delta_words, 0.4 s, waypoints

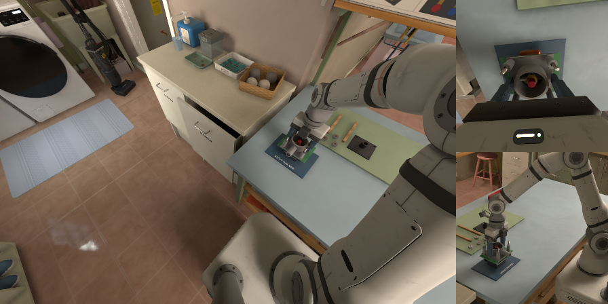R 283 534 378, 0 100 0, 73 0 -69, 78. Base. Camera 626, 0 85 53, 100 0 0

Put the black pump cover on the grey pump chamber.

R right 5 up 57 away 1 tipaway 0 B500500500
